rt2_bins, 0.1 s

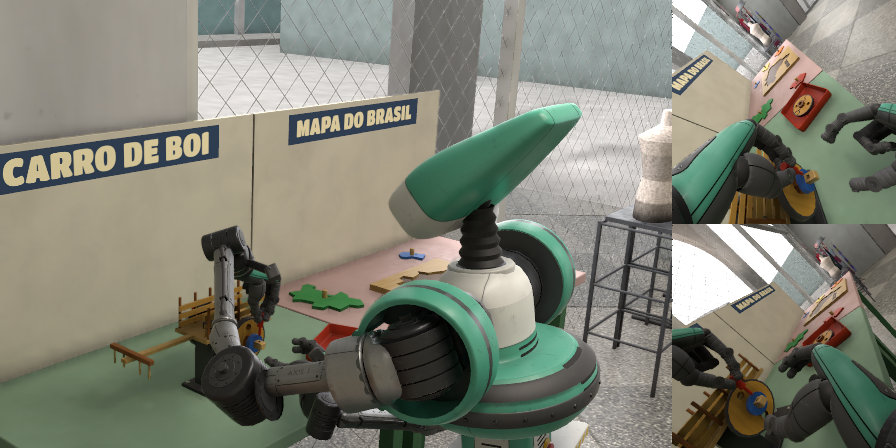R 465 -101 107, 98 -20 -2, -20 -97 10, 60, tips 15 9 124, 24 84 125, 6 84 125, -10 40 66, -21 39 59. L 527 -108 171, 15 -15 -98, 11 99 -13, 1, tips 16 -39 124, 24 -53 125, 5 -57 125, -10 -43 56, -22 -42 51. Camera -372 1251 817, 46 -85 -27, -87 -49 4

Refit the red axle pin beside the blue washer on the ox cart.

0 128 128 128 128 128 128 96 128 128 128 128 128 128 128 128 128 128 128 128 128 128 128 128 128 125 131 132 128 255 128 128 128 128 128 128 128 128 128 128 128 128 128 128 128
